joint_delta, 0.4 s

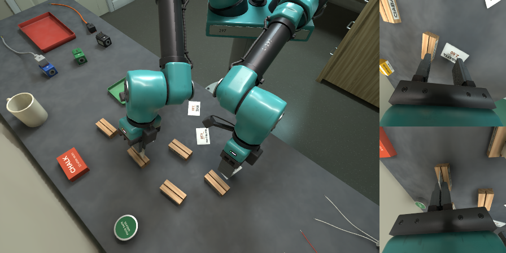R joints 6 55 72 -45 44 -26, 811 -401 866, 23 -21 -95, -72 62 -31, 1. L joints -26 82 34 -17 55 85, 843 -144 853, 26 -20 -94, -75 57 -33, 48. Camera 1085 -234 1412, -53 -5 -84, -9 100 0

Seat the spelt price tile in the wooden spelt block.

R500500500500500500499 L500501500500499500492
